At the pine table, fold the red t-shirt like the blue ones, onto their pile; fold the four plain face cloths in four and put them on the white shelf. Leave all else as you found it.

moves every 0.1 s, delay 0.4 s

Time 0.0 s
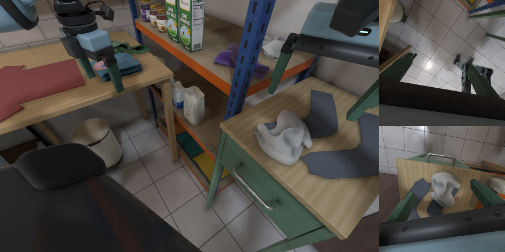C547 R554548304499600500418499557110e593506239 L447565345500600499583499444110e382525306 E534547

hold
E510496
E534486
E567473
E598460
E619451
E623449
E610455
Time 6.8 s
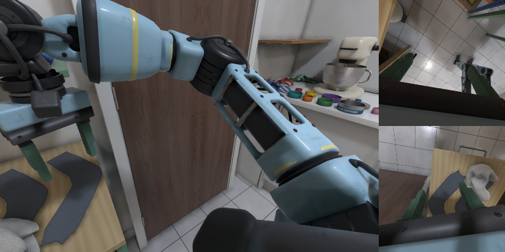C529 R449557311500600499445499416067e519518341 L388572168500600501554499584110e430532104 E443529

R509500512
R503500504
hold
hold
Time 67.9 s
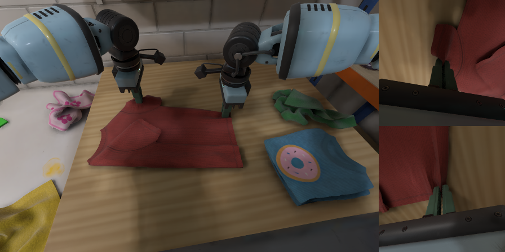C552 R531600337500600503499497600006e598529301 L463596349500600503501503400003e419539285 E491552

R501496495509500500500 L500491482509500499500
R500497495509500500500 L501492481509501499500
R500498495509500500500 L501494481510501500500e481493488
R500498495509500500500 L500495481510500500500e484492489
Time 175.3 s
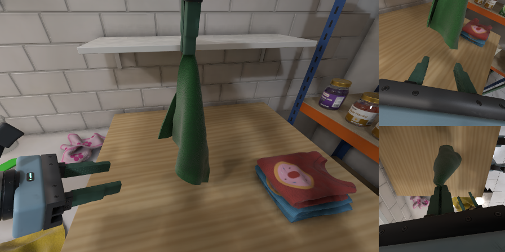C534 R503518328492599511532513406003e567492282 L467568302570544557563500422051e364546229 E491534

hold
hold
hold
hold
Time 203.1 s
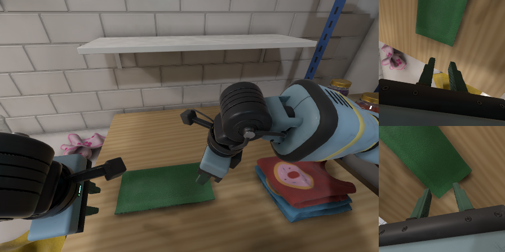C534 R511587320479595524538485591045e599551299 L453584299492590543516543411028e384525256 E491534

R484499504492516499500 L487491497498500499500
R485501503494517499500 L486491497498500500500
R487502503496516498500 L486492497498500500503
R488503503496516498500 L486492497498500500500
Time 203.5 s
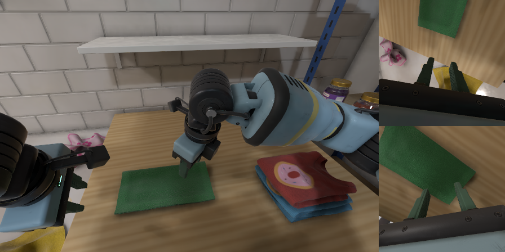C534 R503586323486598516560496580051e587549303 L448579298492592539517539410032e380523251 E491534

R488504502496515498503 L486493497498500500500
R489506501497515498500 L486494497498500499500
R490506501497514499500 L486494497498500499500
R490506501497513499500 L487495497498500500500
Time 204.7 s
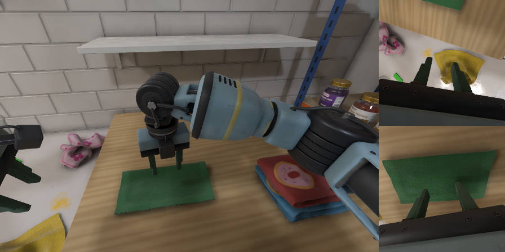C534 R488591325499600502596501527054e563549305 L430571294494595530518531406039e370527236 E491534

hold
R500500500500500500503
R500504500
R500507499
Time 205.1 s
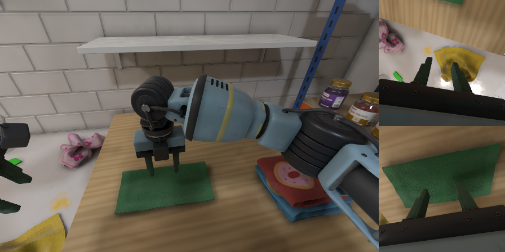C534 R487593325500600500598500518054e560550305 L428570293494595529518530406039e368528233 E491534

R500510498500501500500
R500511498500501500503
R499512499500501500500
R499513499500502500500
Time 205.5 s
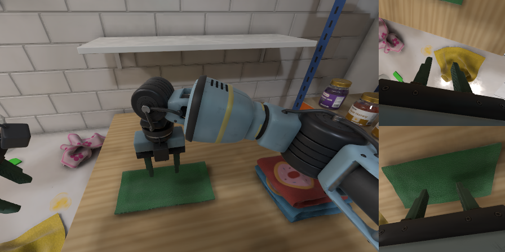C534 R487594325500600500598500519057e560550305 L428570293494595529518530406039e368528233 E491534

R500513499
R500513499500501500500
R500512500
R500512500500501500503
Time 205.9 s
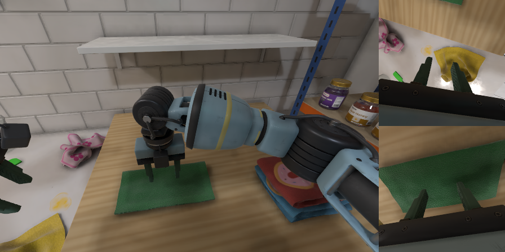C534 R486599325500600500599500517060e560553305 L428570293494595529518530406039e368528233 E491534

R500510500
R500508500
R500505500500500501497
hold
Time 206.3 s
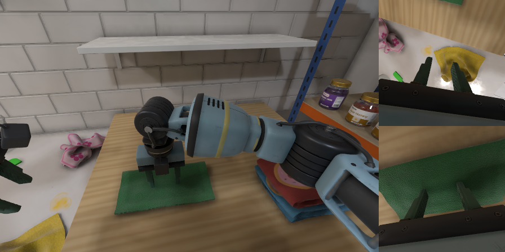C534 R486605324500600500599500515060e560556305 L428570293494595529518530406039e368528233 E491534

hold
hold
hold
hold
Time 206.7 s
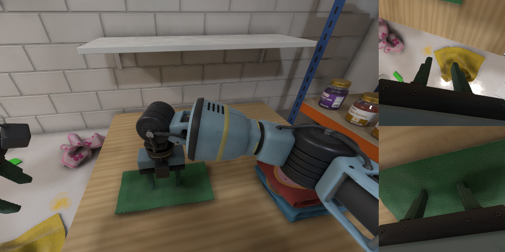C534 R486607324499600500599501515060e561558305 L428570293494595529518530406039e368528233 E491534

R500503500500500499490
R500502500500500499490
R500502500500500500490
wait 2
R500502500499499500490
R500502500499499500490
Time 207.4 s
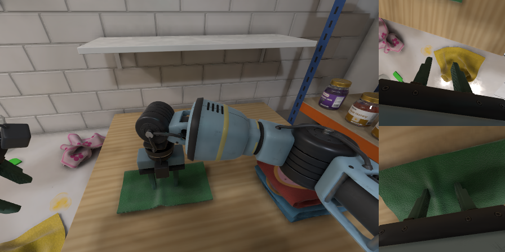C534 R486607324500600500599500515044e561558305 L428570293494595529518530406039e368528233 E491534

R500503500500500500500
hold
hold
R500502500500500500490
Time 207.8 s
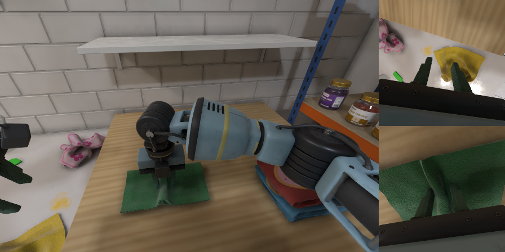C534 R486607324500600500599500515034e561558305 L428570293494595529518530406039e368528233 E491534

R500502500500500500490
hold
hold
R501502500499500499490
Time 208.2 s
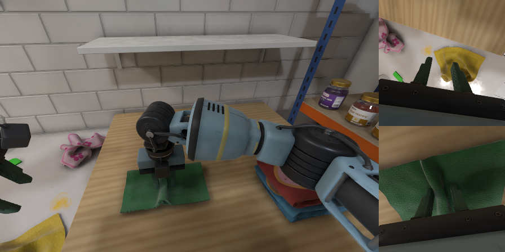C534 R486607324500600500599500515027e561558305 L428570293494595529518530406039e368528233 E491534

R501502500499500499490
R500502500500500500500
hold
hold
hold
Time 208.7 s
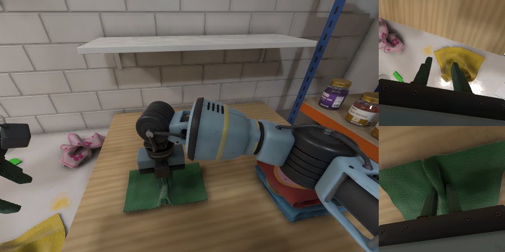C534 R486607324500600500599500515016e561558305 L428570293494595529518530406039e368528233 E491534

R500500500
hold
hold
hold
hold
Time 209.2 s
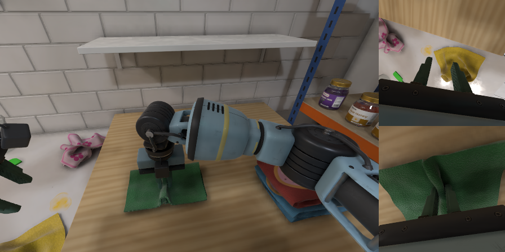C534 R486607324500600500599500515016e561558305 L428570293494595529518530406039e368528233 E491534

R500502500500500500493
R500503500500500500492
R500503500500500500494
R500502501500500500494
R500502501500500500494
hold
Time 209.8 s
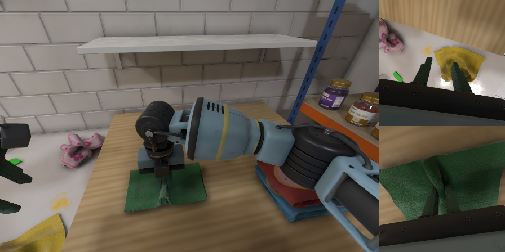C534 R486607324500600500599500515015e561558305 L428570293494595529518530406039e368528233 E491534

R500502500
hold
R500501500
R500498500
R500494500
R500491500
R500489500
R500487500
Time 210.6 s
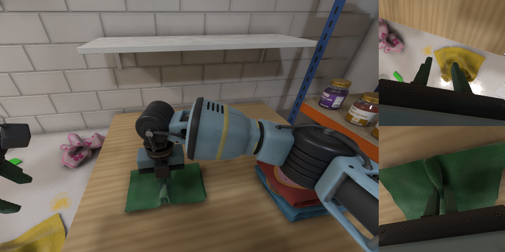C534 R486606324500600500599500515010e560557305 L428570293494595529518530406039e368528233 E491534

R500486500
R500486500
R500487500
R500489500
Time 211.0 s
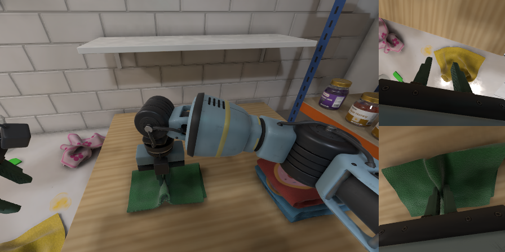C534 R486603324500600500599500515009e561556305 L428570293494595529518530406039e368528233 E491534

R500491500
R500495500
R500498500
hold
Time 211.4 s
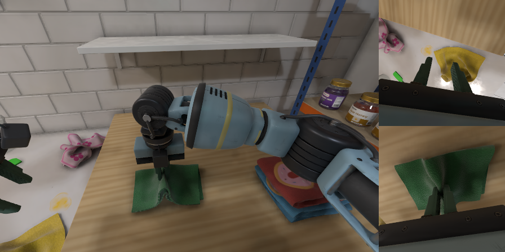C534 R486597324499600500599501515009e560553305 L428570293494595529518530406039e368528233 E491534

hold
R500494500
R500488500
R500484500
R500484500
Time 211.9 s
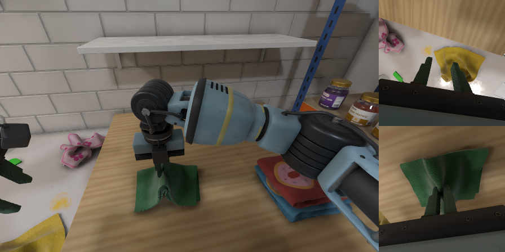C534 R486595324499600500599501515009e560551305 L428570293494595529518530406039e368528233 E491534

R500482500e500484499
R500480500e499479499
R500479500e500479498
R500479500
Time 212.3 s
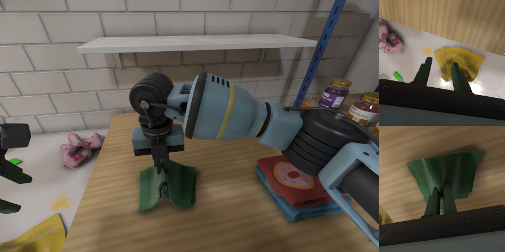C534 R486590324499600500599501515009e560549305 L428570293494595529518530406039e368528233 E491534

R500477500e499482498
R500481500e498481497
R500480500e498483497
R500482500e499487497
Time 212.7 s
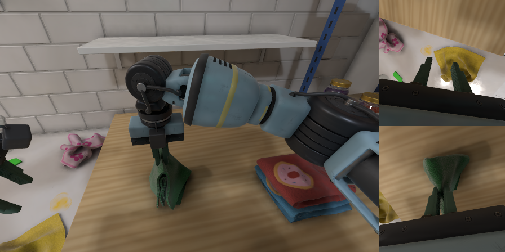C534 R486583324500600500599500515009e559542305 L428571293494595529518530406039e368528233 E491534

R500485500e499487497
R500486500e499488497
R500492500e500493498
hold
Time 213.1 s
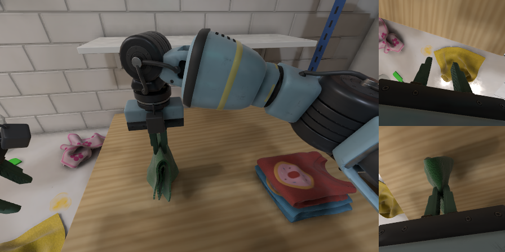C534 R486572324499600500599501515009e559534303 L428570293494595529518530406039e368528233 E491534

hold
hold
hold
hold
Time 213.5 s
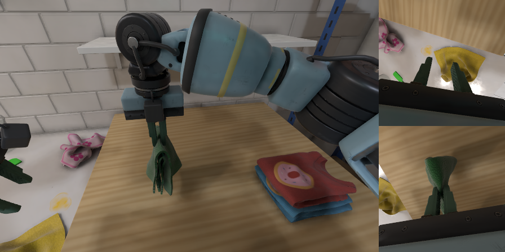C534 R486567324499600500599501515009e558529302 L428570293494595529518530406039e368528233 E491534

hold
hold
R500498500 L500498500
R500492500e499494499 L500493500e499506505
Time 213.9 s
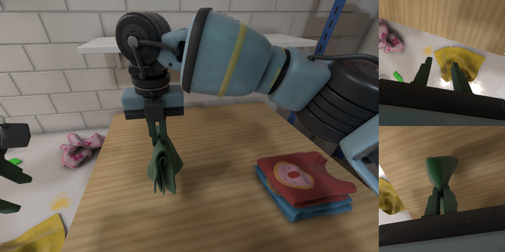C534 R486567324499600500599501515009e558529302 L428570293494595529518530406039e368528233 E491534

R500484499e498487498 L500485500e499506507
R500478500501500500500e498482497 L500479500501500500500e500502507
R500474500e497479496 L500474500e501496507
R500472500e498476495 L500473500e502490505
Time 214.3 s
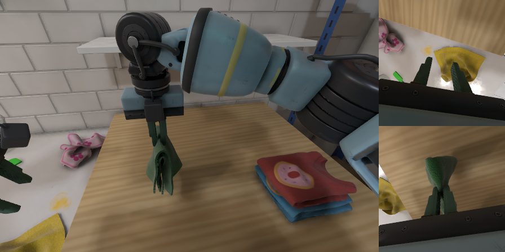C534 R486567324499600500599501515009e558529302 L428570293494595529518530406039e368528233 E491534

R500477500e499478496 L500477500e502488503
R500479500e499479496 L500478500e502488502
R500476500501500500500e499476495 L500477500e502486501
R500475499e499475494 L500476499501500500500e503484500
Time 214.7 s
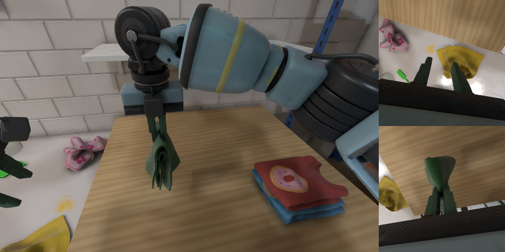C534 R486565326499600501599500515009e557529303 L427568295494595530517531406039e368536238 E491534

R500478499e498477494 L501479499e503486500
R500482500e498480494 L500482500e503488500
R500483500e498480493 L500483501e503487500
R499484500e498482493 L500484500e504489500
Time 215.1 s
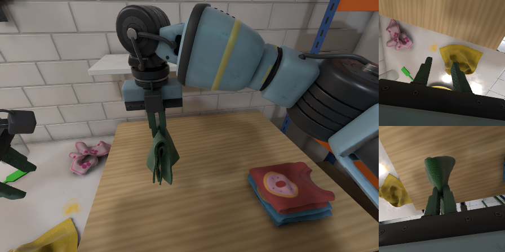C534 R485565330499600502599500515009e556529304 L427568299494595530517531406039e368541243 E491534

R500487500e497484493 L500486500499500500500e504492500
R500490501499501500500e497484492 L500490501e505492498
R500499502e497492494 L500498501499500500500e504499499
R500505501499500500500 L500504500e503504501
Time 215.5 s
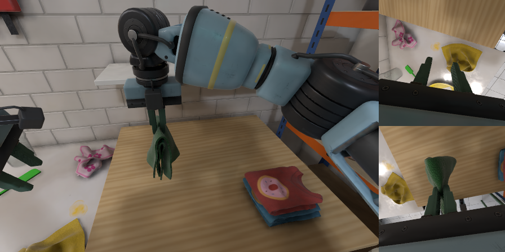C534 R485566334499600502599500515009e555530306 L426569303494595531517532407039e369545247 E491534

Le501505502
L500498500500500500500
hold
hold
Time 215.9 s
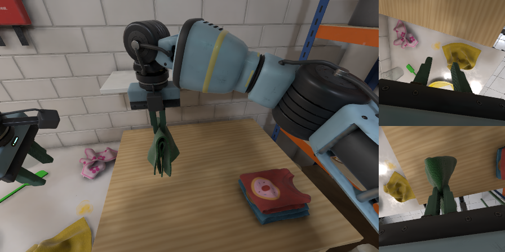C534 R484571341499600501599500514009e552533309 L425575309494595530517531406039e370552253 E491534

hold
hold
hold
hold
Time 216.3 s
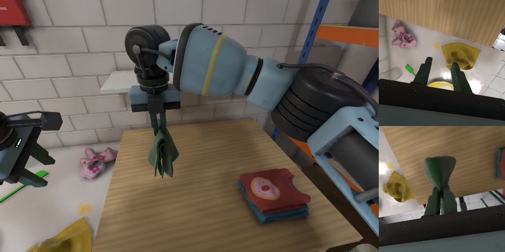C534 R484572341499600500599500515009e553534309 L425575309495595529517530406039e370553253 E491534

hold
hold
hold
hold
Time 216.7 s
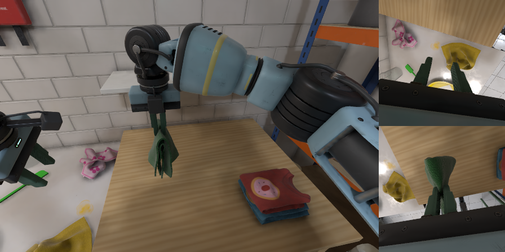C534 R484572340499600500599500515009e553534309 L425575309495595529517530406039e370553253 E491534

hold
hold
hold
B501500500
B508498501
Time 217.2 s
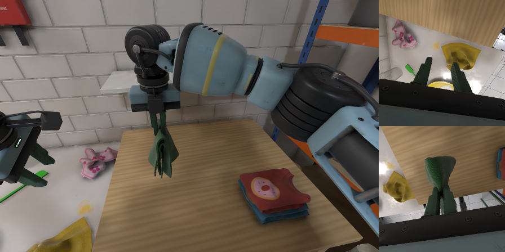C534 R484572341499600500599500515009e553534309 L425575309494595529517530406039e370553253 E491534

B518496503
B523495503
R500502505499500500500 B518496502
hold
B501499500
B500500500
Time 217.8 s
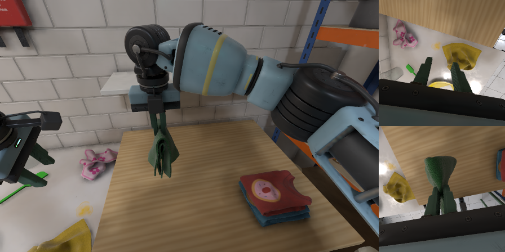C534 R484572341499600501599500515009e553534311 L425575309494595530517530406039e370553254 E491534

B501500501
B503499501
B505499500
B506499500
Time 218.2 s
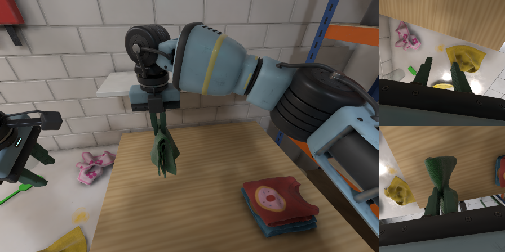C535 R484572341500600500599500515009e552534309 L425575309495596529517530406039e370553253 E491534

B506499501
B507498501
B508498501
B508498501
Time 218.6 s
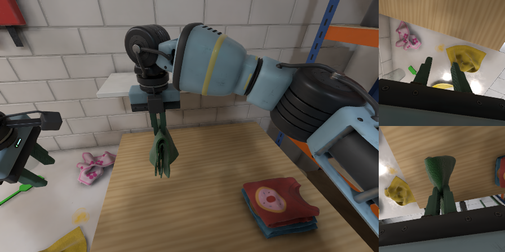C535 R484572340500600500599500515009e552534309 L425575309495596529517530406039e370553253 E491534

B508498501
B509498501
B510498502
B510498502
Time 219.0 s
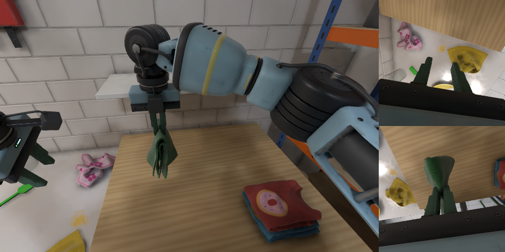C534 R484572341500600500599500515009e552534309 L425575309495595529517530406039e370553253 E491534

B510498501
B510497501
B510497501
B510498502
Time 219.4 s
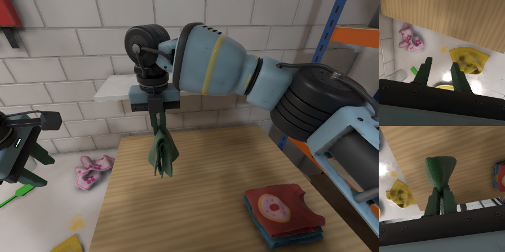C534 R484572341500600500599500515009e552534309 L425575309494595529517530406039e370553253 E491534

B511498502
B511498501
B510497501
B509497501
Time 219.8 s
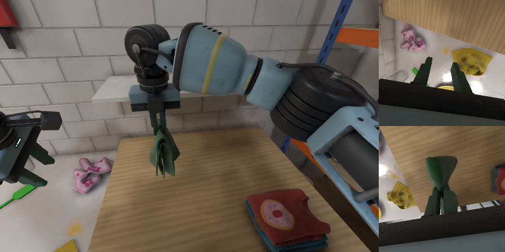C534 R484572341500600500599500515009e552534309 L425575309494595529517530406039e370553253 E491534

B509498501
B509498501
B509498502
B508498501
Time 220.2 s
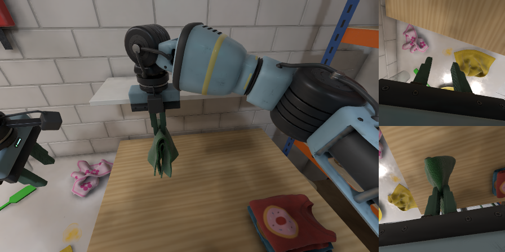C534 R484572341500600500599500515009e553534309 L425575309495595529517530406039e370553253 E491534

B507499501
B507499501
B506499501
B505499500
